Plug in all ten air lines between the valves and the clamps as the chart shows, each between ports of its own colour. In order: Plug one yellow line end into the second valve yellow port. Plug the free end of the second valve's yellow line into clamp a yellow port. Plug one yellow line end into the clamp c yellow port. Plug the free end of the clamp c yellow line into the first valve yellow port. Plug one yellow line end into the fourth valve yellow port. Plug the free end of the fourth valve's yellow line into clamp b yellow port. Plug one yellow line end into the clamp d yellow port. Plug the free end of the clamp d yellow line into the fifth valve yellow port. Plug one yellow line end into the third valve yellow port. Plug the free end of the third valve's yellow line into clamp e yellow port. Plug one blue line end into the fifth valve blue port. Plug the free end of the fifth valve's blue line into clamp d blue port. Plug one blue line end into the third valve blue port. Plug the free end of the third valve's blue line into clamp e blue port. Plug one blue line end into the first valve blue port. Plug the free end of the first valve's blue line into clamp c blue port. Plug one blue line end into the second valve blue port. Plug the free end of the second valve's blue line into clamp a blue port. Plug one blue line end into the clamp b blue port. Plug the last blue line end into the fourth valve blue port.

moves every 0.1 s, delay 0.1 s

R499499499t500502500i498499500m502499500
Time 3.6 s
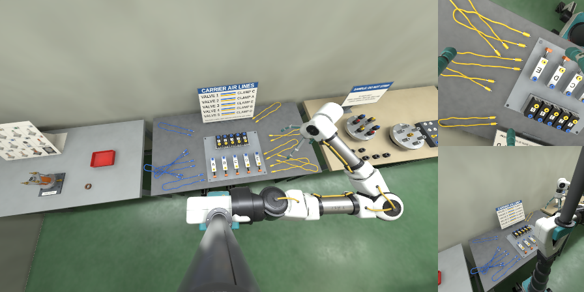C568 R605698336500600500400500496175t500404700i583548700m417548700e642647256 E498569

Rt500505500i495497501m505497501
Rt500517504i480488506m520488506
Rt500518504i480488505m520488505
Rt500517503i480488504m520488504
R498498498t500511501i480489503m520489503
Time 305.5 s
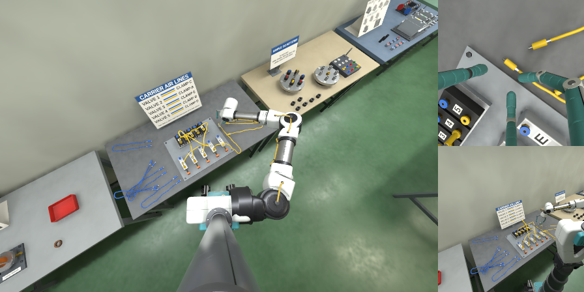C568 R502762407480597515557524421044t500453699i517510699m483510699e583658343 E498569

hold
R499514499
R499528499e495515500
R499537498e493520500
R499532499e493518500
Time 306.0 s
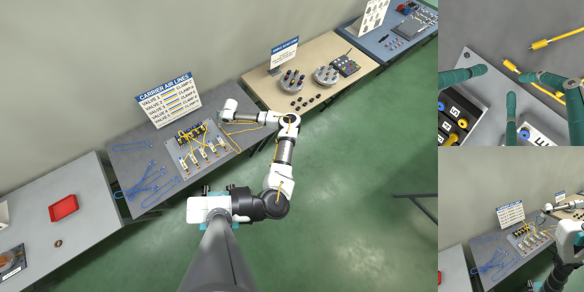C568 R501766407480597515557524421044t500453699i517510699m483510699e583661343 E498569

R500520499e497512499
hold
hold
hold
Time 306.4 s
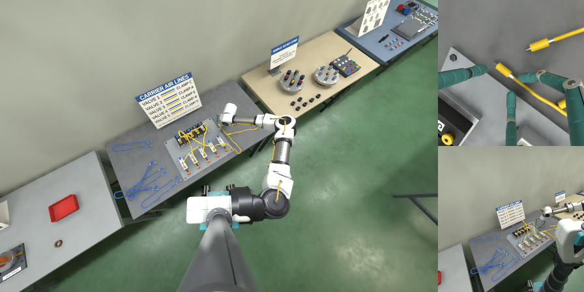C568 R502775407480597515557524421044t500453699i517510699m483510699e581665343 E498569

hold
Rm503498500
hold
hold
hold
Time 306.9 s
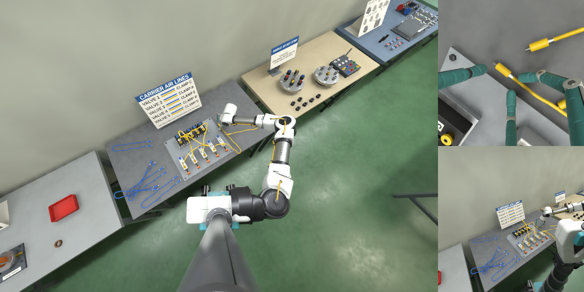C568 R502775407480597515557524421042t500453699i517510699m486508699e581665343 E498569

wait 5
R498501499501502498500
R498504499501504496500
R497506498501506494500
R497506499501506494500
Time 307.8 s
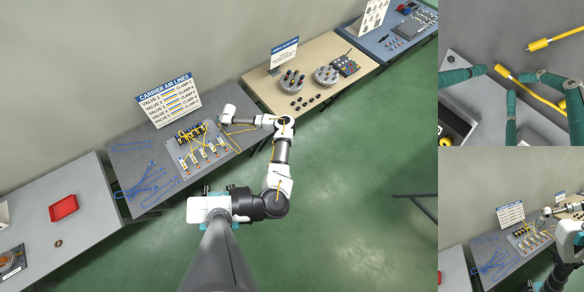C568 R502776407483597517555523420042t500453699i517510699m486508699e580666344 E498569

R497506499501504495500
R498507498
R499508498
R500508499
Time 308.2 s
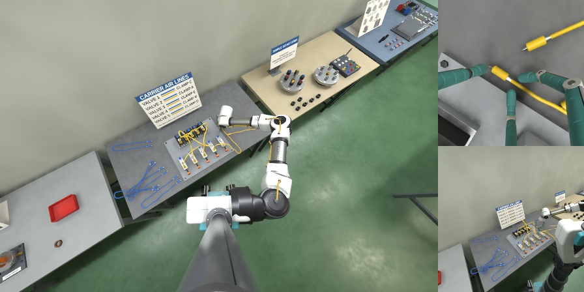C568 R502779407489598518552521418042t500453699i517510699m486508699e576667345 E498569

hold
R499502499m500500501
Rm499500501
Rm498500501
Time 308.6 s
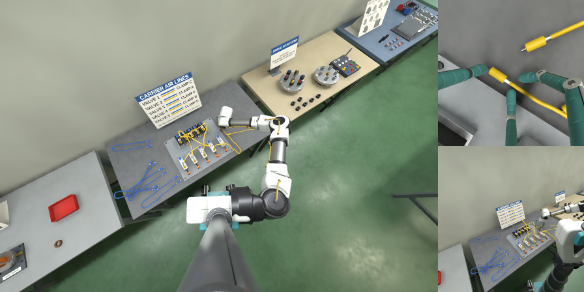C568 R502781407489598518552521418041t500453699i517509699m488508699e575668345 E498569

Rm497499501
hold
Ri501501501m496500502
Ri494497500m506495499
Ri494497501
Rm506496499
Ri493496499
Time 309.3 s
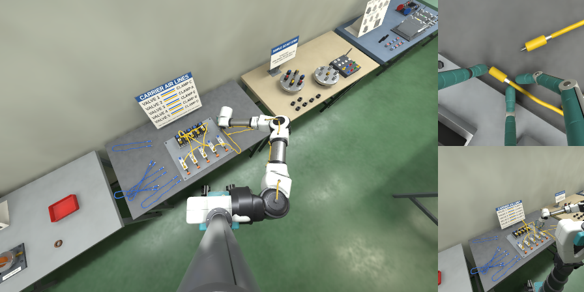C568 R502781407489598518553521418032t500453699i511507700m493503699e575668345 E498569

Ri492496498
hold
Ri495497499
hold
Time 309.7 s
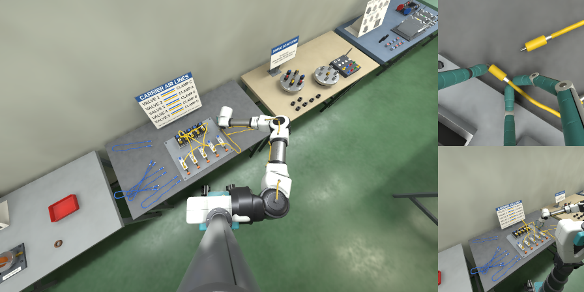C568 R502781407489598518552521418030t500453699i508505700m492501699e575668345 E498569

hold
Ri495497498
hold
Ri494497498
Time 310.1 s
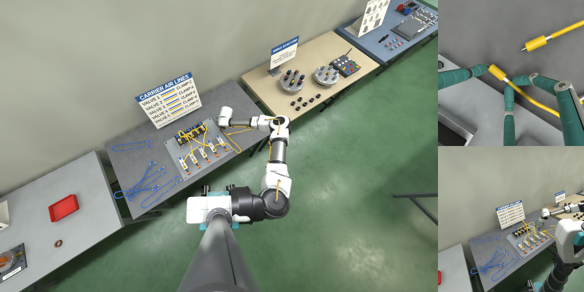C568 R502781407489598518552521418030t500453699i508504700m492501699e575668345 E498569

hold
hold
R499493506500501500500
R499489514500501501500
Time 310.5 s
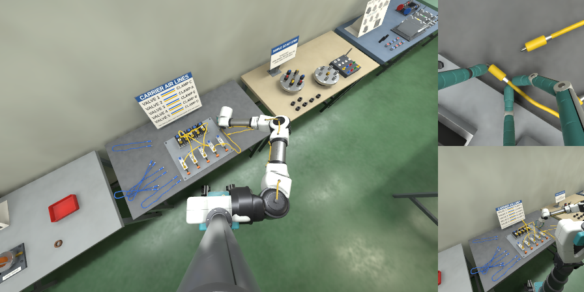C568 R502781407489598518552521417030t500453699i507504700m491501699e575668345 E498569

R499488526501502501500
R499493535502503501500
R498497540503503501500
R498500540503503502500e475508505
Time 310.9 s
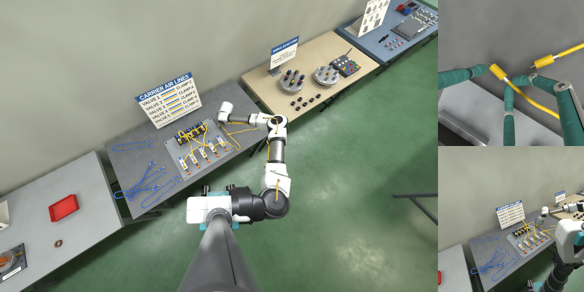C568 R501778419488597520550523416030t500453699i507504700m491501699e570669346 E498569

R499504533503502501500
R499507525502502501500
R499507514
hold
